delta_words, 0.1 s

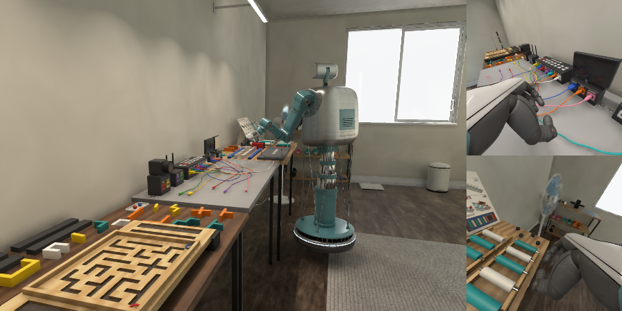R 605 248 2871, -41 91 11, 26 0 96, 9, tips 18 30 106, 18 64 108, 6 43 74. L 67 308 2068, -49 83 27, 48 0 88, 13, tips 17 -27 106, 18 -67 108, 7 -43 74. Base. Camera 436, 0 18 98, 100 0 0

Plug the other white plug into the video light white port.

Rt500500500i500500500m500500499 L right 26 down 11 near 1 cw 10 tipleft 1t500500500i500500500m500500500
